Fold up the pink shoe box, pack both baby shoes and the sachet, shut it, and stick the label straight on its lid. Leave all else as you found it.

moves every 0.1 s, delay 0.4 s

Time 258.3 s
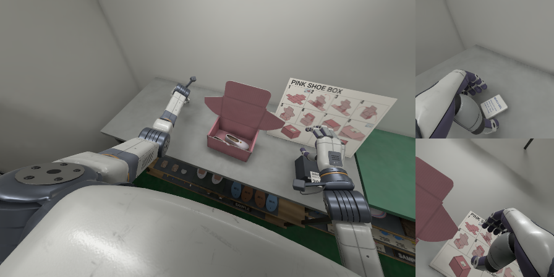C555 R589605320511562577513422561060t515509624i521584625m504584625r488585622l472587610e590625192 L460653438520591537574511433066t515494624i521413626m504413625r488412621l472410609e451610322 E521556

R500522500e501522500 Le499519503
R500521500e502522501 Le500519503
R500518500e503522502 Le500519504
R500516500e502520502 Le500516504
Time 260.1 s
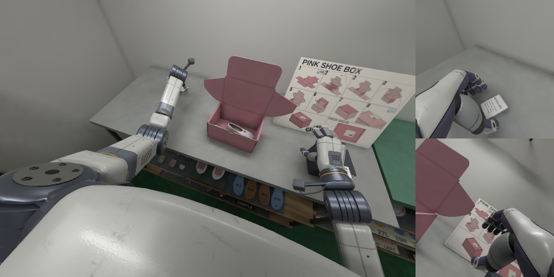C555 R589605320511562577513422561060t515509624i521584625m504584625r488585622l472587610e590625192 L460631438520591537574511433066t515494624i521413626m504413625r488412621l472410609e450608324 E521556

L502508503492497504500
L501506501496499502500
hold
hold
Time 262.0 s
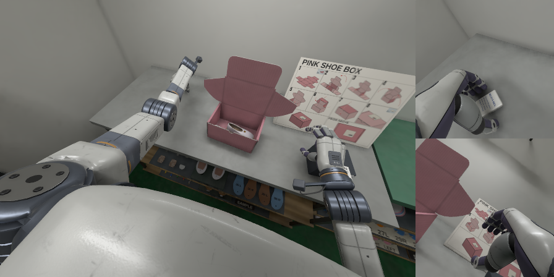C555 R589605321511562577513422561060t515509624i521584625m504584625r488585622l472587610e590625192 L462636440506599515578505438061t515493624i521416626m504416625r488415621l472414609e460588336 E521556

Lt500495500i500505500m500505500r500505500l500505500
Lt500495500i500505500m500505500r500505500l500505500
Lt500495500i500506500m500505500r500505500l500505500
Lt499500500i500506500m500505500r500505500l500505500
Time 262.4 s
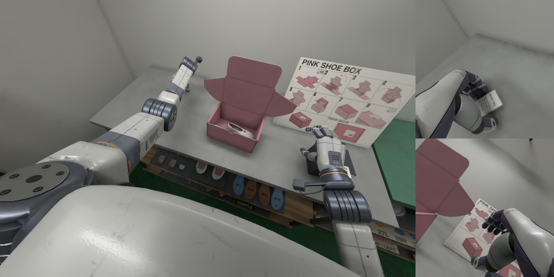C555 R589605321511562577513422561060t515509624i521584625m504584625r488585622l472587610e590625192 L462636440506599515578505438054t515490624i521421626m504422625r488420621l472419609e460588336 E521556

Li500506500m500505500r500505500l500505500
Li500506500m500505500r500505500l500505500
Li500506500m500505500r500504500l500505500
Li500506500m500505500r500504500l500505500
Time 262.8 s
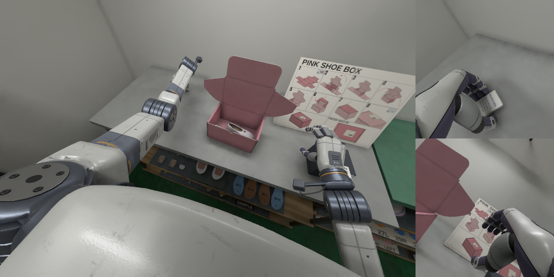C555 R589605321511562577513422561060t515509624i521584625m504584625r488585622l472587610e590625192 L462636440506599515578505438044t515487624i521428626m504428625r488427621l472426609e460588336 E521556

Li500506500m500505500r500504500l500505500
Li500501499m500505500r500504500l500505500
Lt500494500i500503499m500500499r500507500l500506500
Lt500488499i500504498
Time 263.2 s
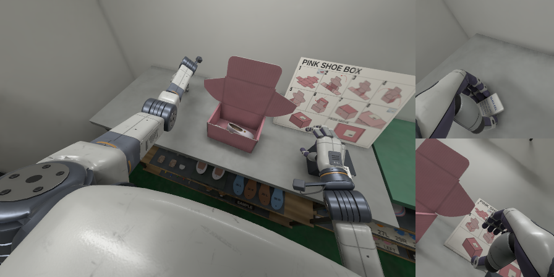C555 R589605321511562577513422561060t515509624i521584625m504584625r488585622l472587610e590625192 L462636440506599515578505438038t515488624i521435626m504434625r488433621l472432609e460588336 E521556

Lt501484498i500506498m500500499
L500502500m500502499r500502499
Lt500485499i500507499m500503500r500503499l501501500
Lt499487499
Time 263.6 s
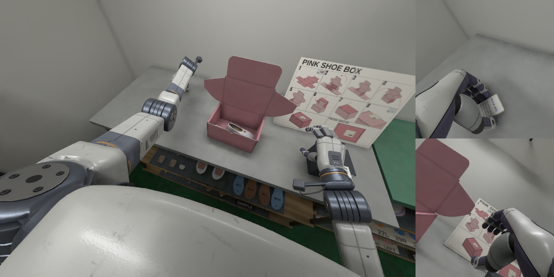C555 R589605321511562577513422561060t515509624i521584625m504584625r488585622l472587610e590625192 L462636440506599515578505438037t515488624i521437625m504436625r488438622l472438609e460588336 E521556

Lr500502499
hold
hold
R500499500 L500501500
R500494500e500494500 L499496500e499495500
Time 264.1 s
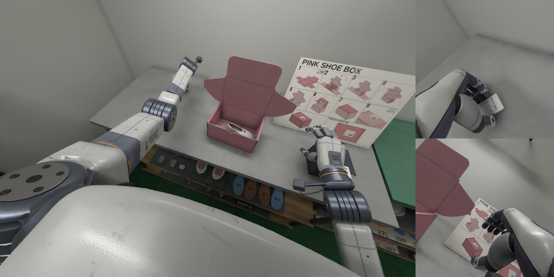C555 R589605321511562577513422561060t515509624i521584625m504584625r488585622l472587610e590625192 L462636440506599515578505438033t516485624i521437626m504437625r487439622l473440609e460589336 E521556

R500486501e500486500 L499488500e499487500
R500478501e500478501 L499479500e499478500
R500473500e502475501 L500473500t500489498i499507498m501508497l500504500e500475500
R500470499e504475502 L500469500t501492499i500506499m500506499l500505500e500475500
R500472500e503476502 L501471500t501494499e500476500
R500508500e492497495 L500508500t500495500i500504500m500503501l500503500e501495500
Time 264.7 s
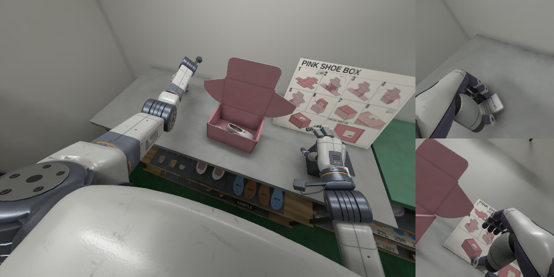C555 R589605320511562577513422561060t515509624i521584625m504584625r488585622l472587610e591624192 L462636440506599515578505438027t516481624i521441625m504436625r487439621l473440609e460589335 E521556

Re497514498 Lt500496499i500503500m500503500l500502500e500513500
Lt500496500i500504500m500504500l500502500
Lt500496499i500504499m500504499
Li500504500m500504500
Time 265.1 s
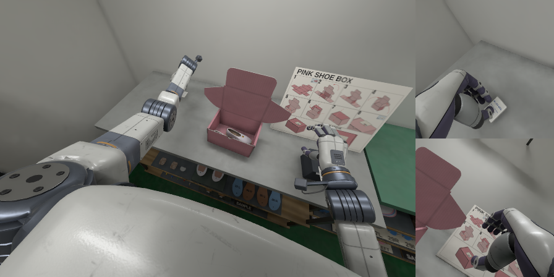C555 R589603320511562577513422561060t515509624i521584625m504584625r488585622l472587610e592624193 L462634440506599515578505438008t516469623i521448623m504443624r487440621l473445609e460589335 E521556

R500500499 Lt499503502i500497502m500500501r500501501
Lt499501502i500497501m500501501r500503501
Lt499501502i500495501m500496501r500499501l500497500
L500501501500503500500t500512501i500483500m500485500r501491500l499484500
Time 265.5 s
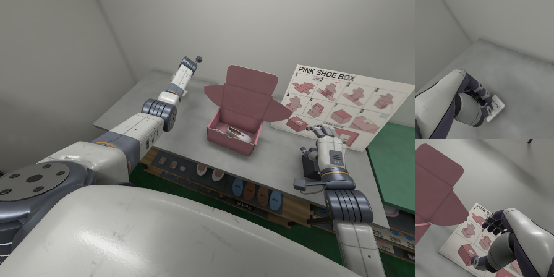C556 R589604320511563577513422561060t515509624i521585625m504584625r488585622l472587610e591624192 L462636440506599515578505438000t516464622i521452624m504447624r487440621l472447609e460589335 E521556

L500500500500508501500t500524500i500467500m500472501r500476500l500474501
L499500499499513501500t500533500i500466501m500463501r500470500l500463498
L499501499499516501500i500472500m500472500r500477500l500474498
L499501501499518501500i500485499m500484499r500485499l501487497
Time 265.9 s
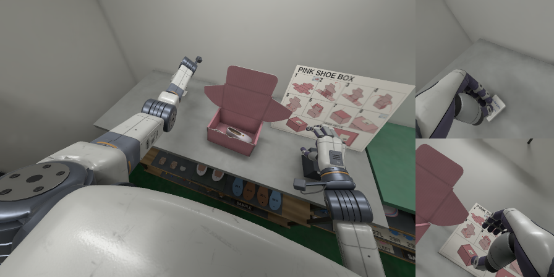C555 R589604321511563577513422561060t515509624i521585625m504584625r488585622l472587610e591624192 L462636440506599515578505438004t515466624i521448625m504447625r487441622l472446609e460589335 E521556

L499501501499518501500i500493499l501495498
L499500500499518502500
L500500500500517501500
L500500500500518501500
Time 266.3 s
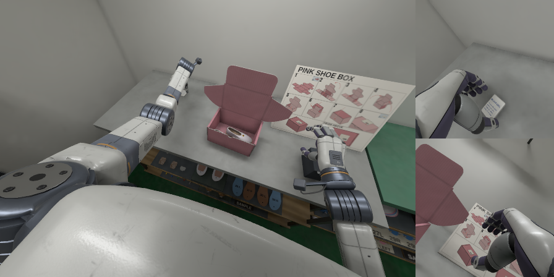C555 R589604321511562577513422561060t515509624i521585625m504584625r488585622l472587610e591624192 L462636440507599514568505427069t515496625i521413626m504411626r487412622l472409609e457593334 E521556

L499500500499517501500
L499500500499518501500
L499500500499517501500
L499501500499518501500
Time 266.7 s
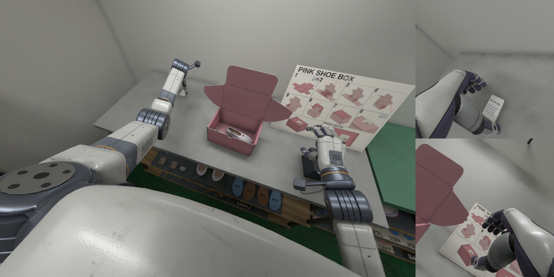C555 R589604321511562577513422561060t515509624i521585625m504584625r488585622l472587610e591624192 L462636440507599511549506413080t515501624i521406625m504406625r487406621l473405607e453597332 E521556

L500500500499518501500
L500500500500517501500
L499500501500517502500
L500501500499518502500
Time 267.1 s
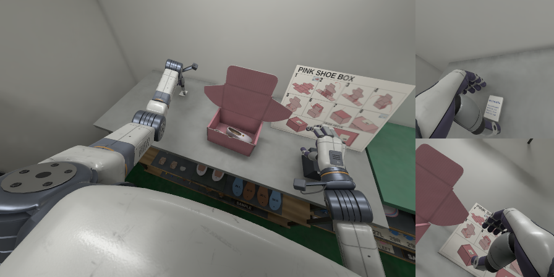C555 R589604321511562577513422561060t515509624i521585625m504584625r488585622l472587610e591624192 L461636440508599507524505403080t515501624i521406625m504406625r487405621l473404607e448597331 E521556

L500500500499518501500
L500500500499517501500
L499500501499517501500
L499500500499516501500
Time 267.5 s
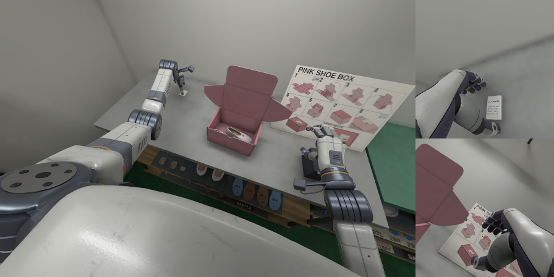C555 R589604321511562577513422561060t515509624i521585625m504584625r488585622l472587610e591624192 L461636440507600505501505400080t515501624i521406625m504406625r487405621l473404607e445596332 E521556

L499500500500513501500
L500500500500509501500
L500500500
hold
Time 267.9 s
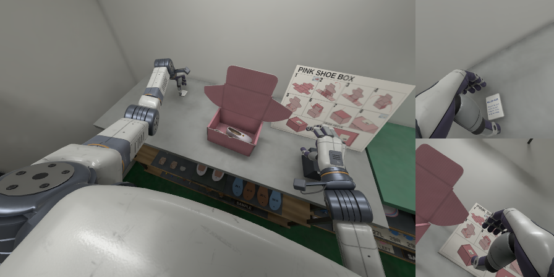C555 R589604321511562577513422561060t515509624i521585625m504584625r488585622l472587610e591624192 L461636440507600502477503403080t515501624i521406625m504406625r487405621l473404607e444591335 E521556

hold
hold
hold
L500508500t500498500i500503500m500502500r500503500
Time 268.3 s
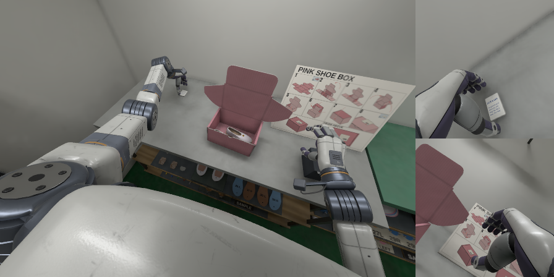C555 R589604321511562577513422561060t515509624i521585625m504584625r488585622l472587610e591624192 L461636440506600501467503406080t515501624i521406625m504406625r487405621l473404607e444589336 E521556

L500515500500501500500t500495500i500506500m500505500r500506500l500503501
L500520500m500505500
L500518500500501500500t500495500i500506500m500505500r500506500l500502501
L500512500t500495500i500506500m500505500r500506500l500509502
Li500506500m500505500r500505500
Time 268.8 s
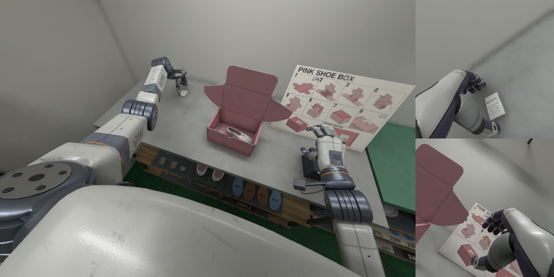C555 R589604321511562577513422561060t515509624i521585625m504584625r488585622l472587610e591624192 L461638440506600501467503406078t515500624i521407625m504407625r487407621l473405607e444589336 E521556

Lt500496500i500505500m500505500r500505500l500507501
Lt500496500i500505500m500505500r500505500l500503500
Lt500496500i500505500m500505500r500505500l500503500
Lt500496500i500505500m500505500r500505500l500503500
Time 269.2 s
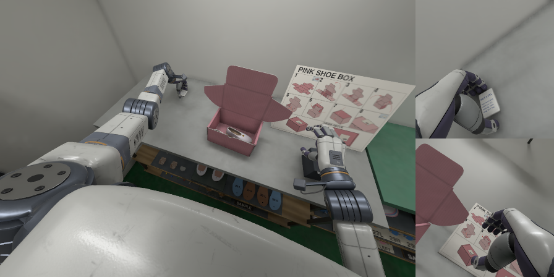C555 R589604321511563577513422561060t515509624i521585625m504584625r488585622l472587610e591624192 L461644440506600501466503406063t515493624i521416625m504414625r487416621l473414610e445588336 E521556

Lt500496500i500505500m500505500r500505500l500503500
Lt500501500i500499500m500505500r500505500l500503500
Lt500496500i500501500m500500499l500505500
Lt500491500i500503500
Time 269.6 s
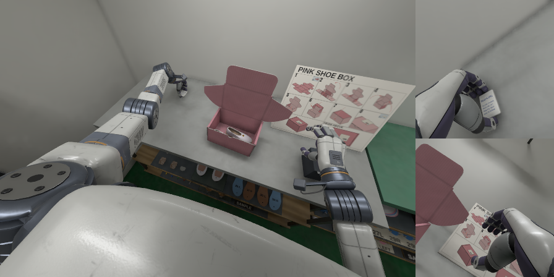C555 R589604321511563577513422561060t515509624i521585625m504584625r488585622l472587610e591624192 L461644440506600501466503406054t515489624i521422625m504420625r488421621l473419610e445588336 E521556

Lt501487499i500505499m500500499
Lt501490499m500503500
Lt501490499i500507499m500505500r500502500l500502500
Li499508499m500506499
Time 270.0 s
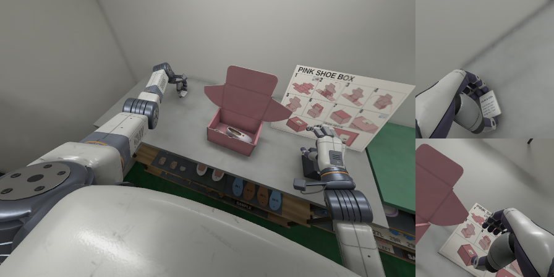C555 R589604321511562577513422561060t515509624i521585625m504584625r488585622l472587610e591624192 L461644440506600501466503406053t515489624i521422625m504422625r488426621l473423610e445588336 E521556

Lt500491499r500502500
Lm500505499
hold
hold
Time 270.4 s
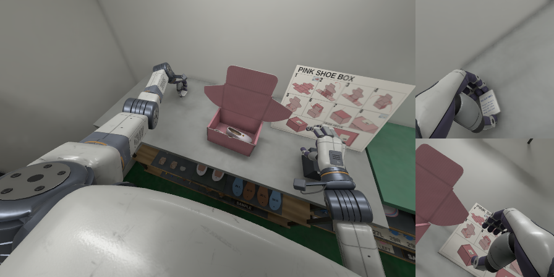C555 R589604321511563577513422561060t515509624i521585625m504584625r488585622l472587610e591624192 L461644440506600501466503406049t515486624i521423625m504422625r488428621l472426610e445588336 E521556

hold
hold
hold
L500499500
hold
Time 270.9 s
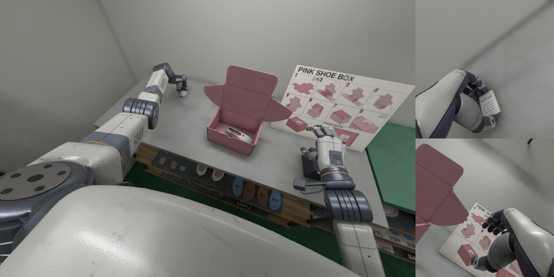C555 R589604321511563577513422561060t515509624i521585625m504584625r488585622l472587610e591624192 L461644440506600501466503406048t515486624i521424625m504423625r488429621l472426610e445588336 E521556

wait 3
R500496500 L500496500
R500489500e501491501 L500489500e499491500
R500479500e501482501 L500480500t499491499i501506500m500503500e499482500
R500472500e502475501 L500472500e499475500
R500471499e502475501 L500471499e499476500
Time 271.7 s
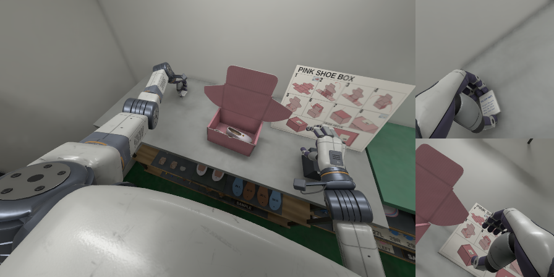C555 R589604321511563577513422561060t515509624i521585625m504584625r488585622l472587610e591624192 L461643440506600501466503406048t515486624i521424625m504423625r488429621l472426610e445588336 E521556

R500474500e501475500 L500474500e500476500
R500477500e500476500 L500477500e500476500
R500478500e500477500 L500477500e500476500
R500478500e499477500 L500477500e500477500
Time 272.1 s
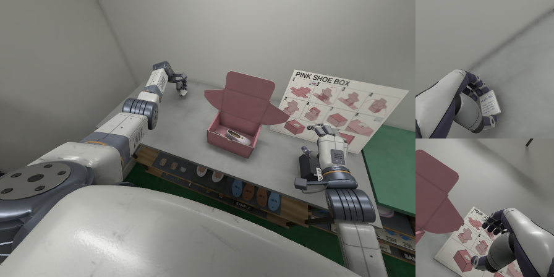C555 R589602321511562577513422561060t515509624i521585625m504584625r488585622l472587610e592624193 L461642440506600501466503406048t514486624i522424626m504422625r488429621l472426610e444588336 E521556

R500477500e500477500 L500476500e500476500
R500478500e499477499 L500478500e501476500
R500483500e496477497 L500483500e502475501
R500491500 L500492500
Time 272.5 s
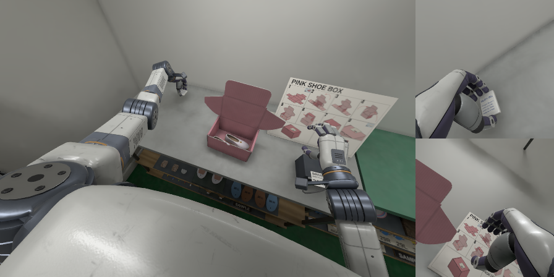C555 R589602320511563577513422561060t515509624i521585625m504584625r488585622l472587610e592624193 L461642440506600501466503406048t514486624i522424626m504422625r488429621l472426610e444588336 E521556

R500498500
hold
hold
Lt501491499i499506499
